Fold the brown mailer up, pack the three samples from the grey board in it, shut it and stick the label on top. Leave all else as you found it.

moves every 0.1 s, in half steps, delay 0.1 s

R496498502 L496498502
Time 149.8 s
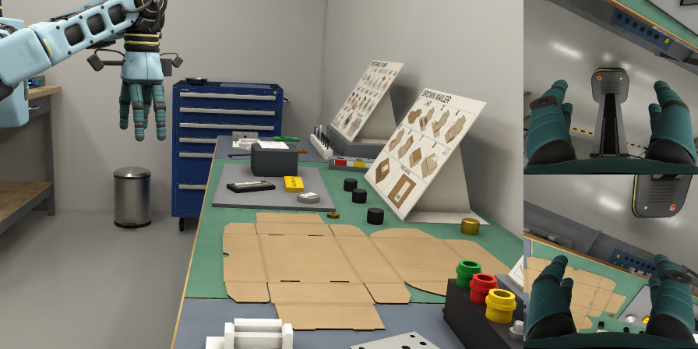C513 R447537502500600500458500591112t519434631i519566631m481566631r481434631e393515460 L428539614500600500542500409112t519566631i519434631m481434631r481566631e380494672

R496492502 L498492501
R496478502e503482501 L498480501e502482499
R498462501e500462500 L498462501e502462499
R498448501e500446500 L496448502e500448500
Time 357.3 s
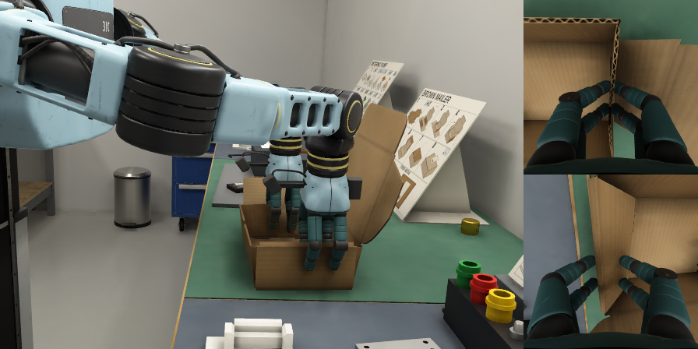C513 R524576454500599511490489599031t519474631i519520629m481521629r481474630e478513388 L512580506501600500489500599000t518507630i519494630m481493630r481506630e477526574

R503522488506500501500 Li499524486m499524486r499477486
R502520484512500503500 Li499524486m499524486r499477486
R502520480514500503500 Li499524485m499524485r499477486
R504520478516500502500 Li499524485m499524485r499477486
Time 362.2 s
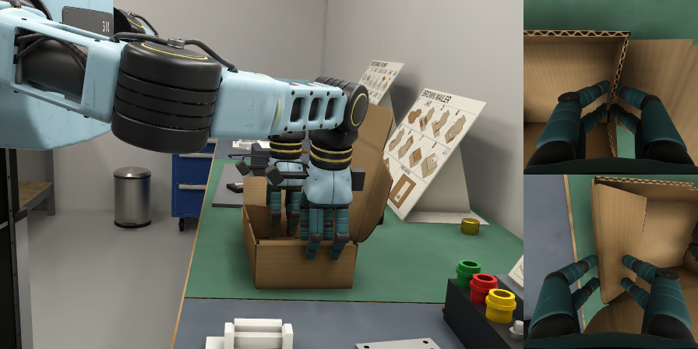C513 R524571455498598521490479597032t519476631i519523630m481523630r481476631e476511385 L512581505501600499489501599000t517506630i519493630m481493630r481506630e477526574

Rt500502500i500500501m500500501r500502500
Rt500501500i500501500m500501500r500501500
hold
L499514506500500504500t502483490i500528482m500527483r500474483
R501502506 L499516506501500510500t502482490i500529481m500528482r500473483
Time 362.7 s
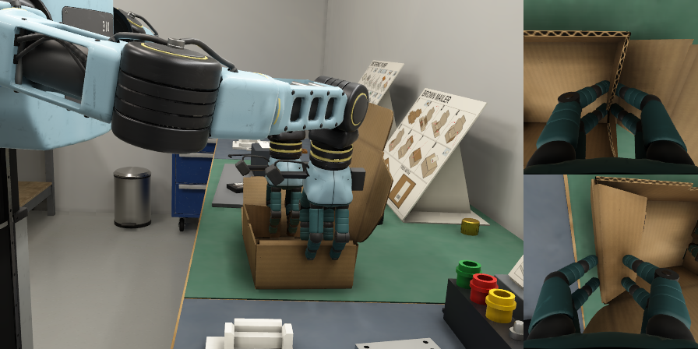C513 R524571455498598521490479597032t519476631i519524631m481524631r481476631e476511385 L512581505501600499489501599000t517506630i519493630m481493630r481506630e477526574

R503504508i500501500 L499516506499500514500r500472482
R503506510498498500500 L499516506500500516500
R503510508496498498500 L499516506499500514500
R503516506492498499500t500499500r500499500
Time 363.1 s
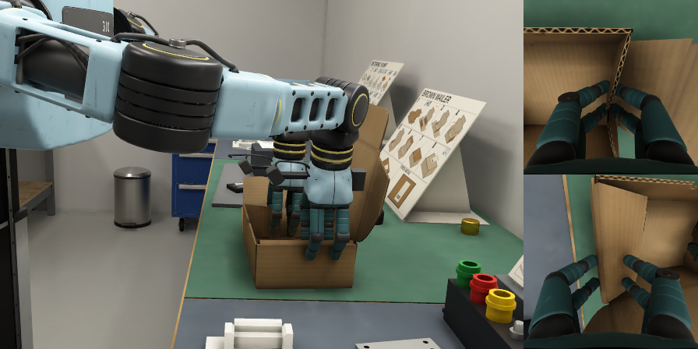C513 R525571456498598521490479597033t519476631i519525631m481524631r481476631e477511386 L512581505495600499489500599000t517505629i519493630m481493630r481506630e478527572

R502522502488498497500t500497500i500502500m500503500r500497500
R500528500484500498500t500497500i500503500r500497500
R500530500484500498500m500503500
R500530500486500499500t500501500i500500501m500499500r500501500
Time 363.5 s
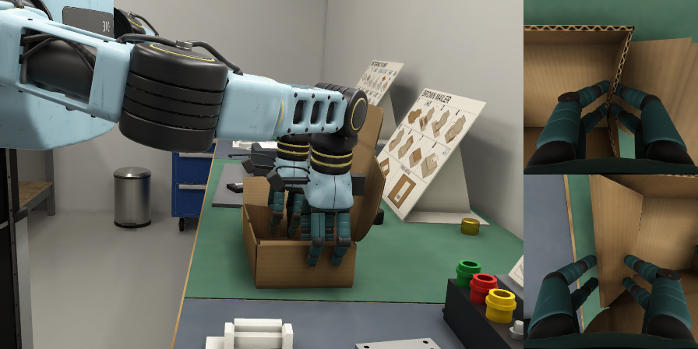C513 R525574456499599516488484598037t519473631i519526631m481526631r481473631e478512388 L512582505492600499489500599000t517505629i519493630m481493630r481506630e478527572

R500526496t500505499i500493499m500493499r500507499
R499520494500500500500t500506498i500491498m500491498r500509498
R501512492506500501500t500506499i500491498m500491498r500508498
R501506490512500501500t500504500i500493499m500493499r500506499
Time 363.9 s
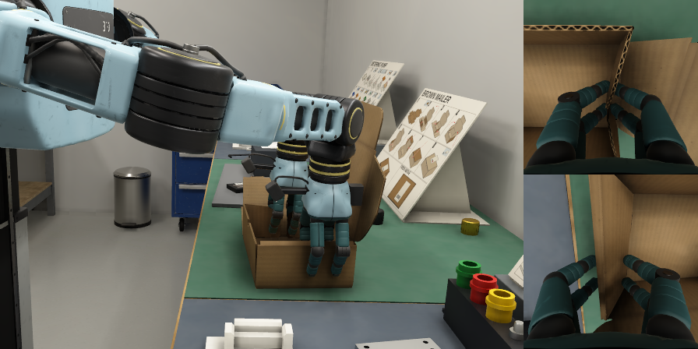C513 R525579455499599510488489599029t519478630i519522630m481522630r481479630e478513390 L512582505492600499489500599000t517505629i519493630m481493630r481505630e478527572

R501502488516500500500t500504499i500493498m500492498r500506499
R501500488516500500500t500505499i500492498m500491498r500507499
R501500488518500502500t500506499i500491498m500490498r500508499
R503498488516500502500t500505499i500490497m500490497r500507498
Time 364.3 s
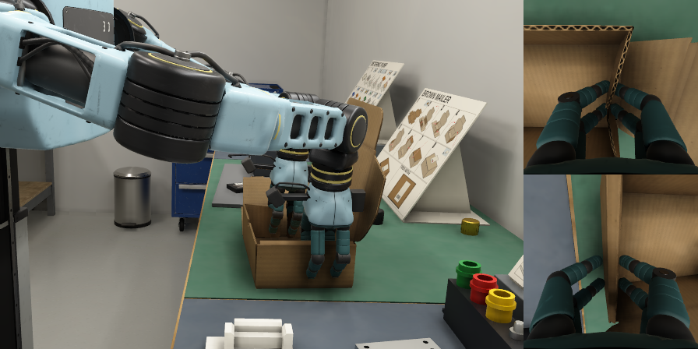C513 R525579453499598519488481598017t519483629i519516629m481516629r481486629e476514386 L512582505492600499489500599000t517505629i519493630m481493630r481505630e478527572

R501500490516500502500t500506499i500490497m500489497r500508498
R501500492516500502500t500506499i500489497m500489496r500508497
R501502494514500501500t500506499i500488496m500488496r500508497
R501502494512500501500i500487495m500487494r500509496
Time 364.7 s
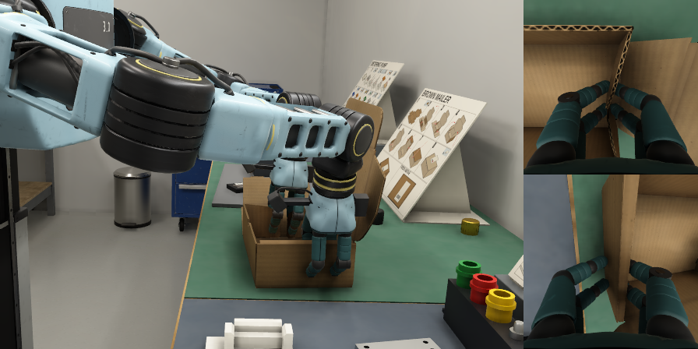C513 R525579452497596526488474596007t519490628i519513629m481512629r481490628e474516383 L512582505492600499489501599000t517505629i519493630m481493630r481505630e478527572

R500502496508500501500t500504498i500486493m500485493r500510495
Rt500504498i500484493m500484492r500511495
Rt500505498i500483492m500483492r500512495
R500500496502500500500t500506497i500482491m500482491r500513494
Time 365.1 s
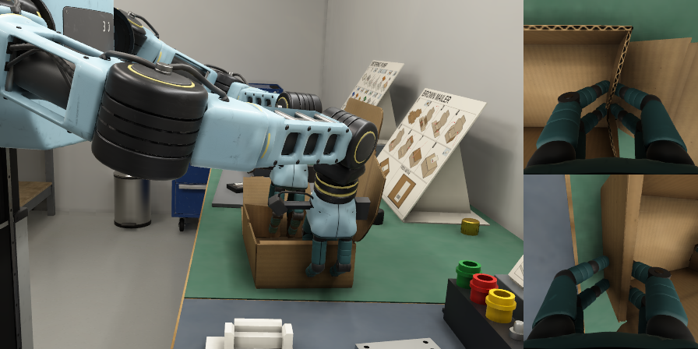C513 R525579452496595532489468594005t519491628i519512629m481512629r481491627e473517382 L512582505492600499489501599000t517505629i519493630m481493630r481505630e478527572

Ri500481490m500481490r500514493
Rt500507497i500480490m500479490r500515493
Rt500507497i500479489m500478489r500516492
Rt500508496i500477487m500477487r500517491
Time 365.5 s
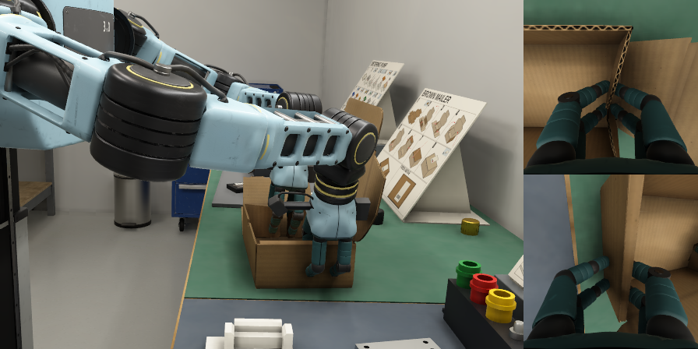C513 R525579452497595532489467594004t519492627i519512629m481512629r481492627e473517382 L512582505492600499489501599000t517505629i519493630m481493630r481505630e478527572

Rt500509496i500476487m500476487r500518491 Lt501487494i500522488m500521489r500480489
Ri500475486m500475485r500519489 L498510504t500496498i500507497m500506497r500494497
Rt500510495i500475485m500474485 L498508502t500501500i500499500m500499500r500501500
L498506500500500500500t500504500i500497500m500497500r500504500
L498502498t501506500i500495500m500495500r500506500
R500500498 L497496494t501520501i500481500m500481500r500520501
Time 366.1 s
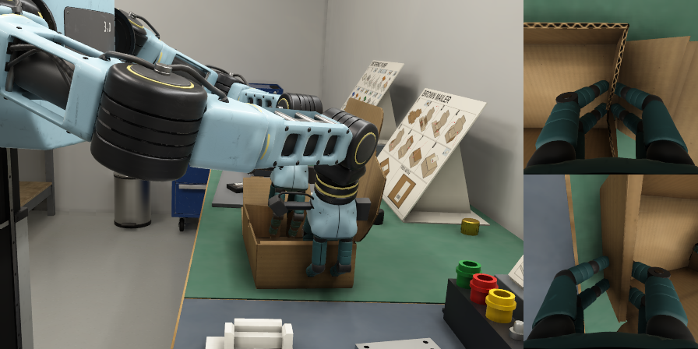C513 R525580452497595532489468594004t519492627i519512629m481511629r481492627e473517381 L512582505492600499489500599002t517508630i519490631m481490631r481508630e478527572

L498488496t502524501i500477500m500478500r500524501
L496470500t501518501i500482500m500483500
L496450504t501503500i500496500m500497500r500506500
L496424502t500499500i500499500m500499500r500503500
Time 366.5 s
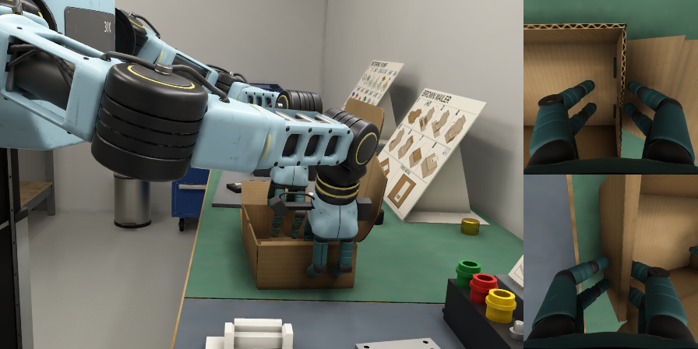C513 R526579452497595532489468594004t519491627i519511629m481511629r481492627e473517381 L512579505492600499489500599045t518531631i519469631m481470631r481530631e478526572

L496406498498500498500t500493500i500507500m500507500r500493500
L487408495490502497500t500488500i500512500m500512500r500488500e504464518
L479420490480502496500t500488500i500512500m500512500e491474527
L473448466471502495500t500490500i500511500m500511500r500489500e486488525
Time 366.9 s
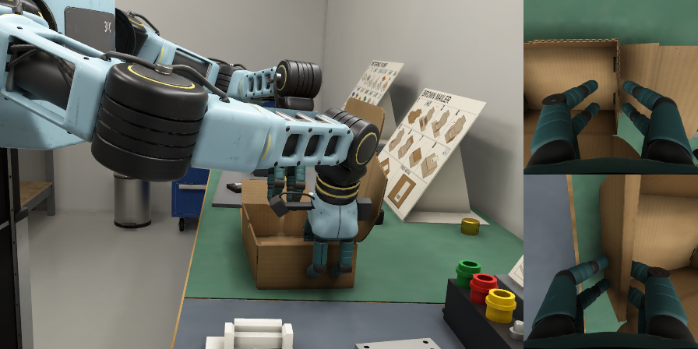C513 R526579452496595532489468594004t519491627i519511629m481511629r481492627e473517381 L511565504494600494490505599024t518519631i519479631m481480631r481521631e479521574

L472470440465502493500t500492497i500513496m500513496r500487496
L477488408465502493500t500497500i500504500m500504500r500496500
L483494387465502493500t500492497i500513495m500513495r500488495
L486498375465502493500t500485493i500522488m500522488r500479489
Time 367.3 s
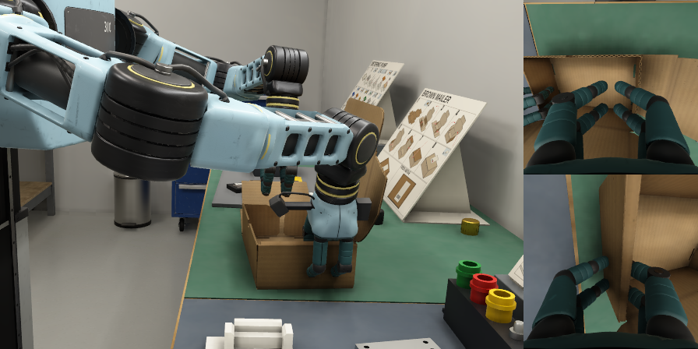C513 R526579452497595532489468594004t519491627i519511629m481511629r481492627e473517381 L508561492497597476491523597006t518512630i519489630m481490629r481511629e479522574

L489500370465502493500t500498500i500505499m500504499r500496499
L491500370463502492500t500507503i500491504m500491504r500507504
L493502370463502492500i500490504r500508504
L496502376463502492500i500493503r500506503
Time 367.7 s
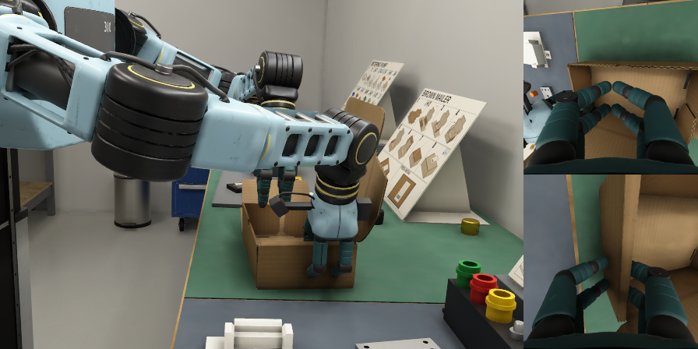C513 R526579452497595532489468594004t519491627i519511629m481511629r481492627e473517381 L507561474500592461493539592004t518511630i519491629m481491630r481510629e481526567

L497506388467502493500m500497501r500503501
L498516418475500494500
L499524450483500496500
L498520478
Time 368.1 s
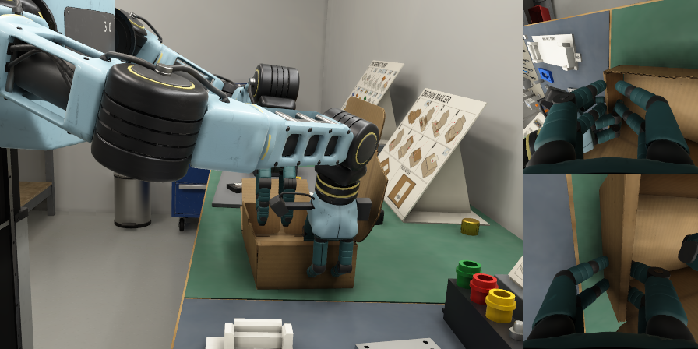C513 R526579452497595532489468594004t519491627i519511629m481511629r481492627e473517381 L507562457502584447496554584011t518514631i519486631m481486631r481514631e483532558

hold
hold
L498502500
hold
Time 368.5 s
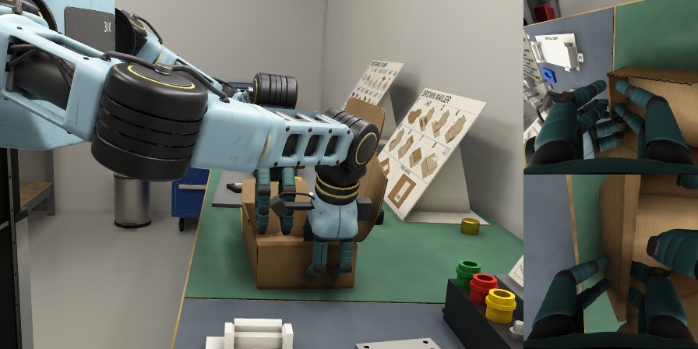C513 R526579452497595532489468594004t519491627i519511629m481511629r481492627e473517381 L506564455503583444496556583012t518514631i519486631m481486631r481514631e482534557

hold
L500504500
L502512498
L502518498
L502522496
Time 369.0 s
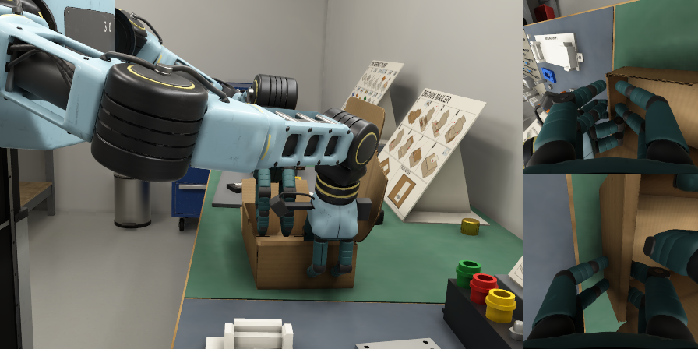C513 R526579452497595532489468594004t519491627i519511629m481511629r481492627e473517381 L507565455503583444496556583012t518514631i519486631m481486631r481514631e482535557

L500520498
L500518500
L498516504
L498514504
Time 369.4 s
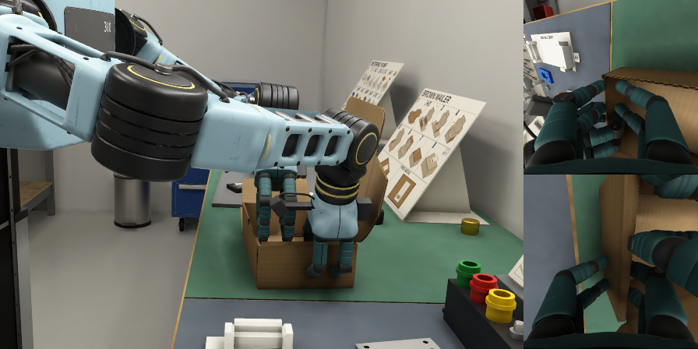C513 R526579452497595532489468594004t519491627i519511629m481511629r481492627e473517381 L507568455503583444496556583012t518514631i519486631m481486631r481514631e481536557

Rt500510496m500474484 L496510504
Li500501499
hold
hold
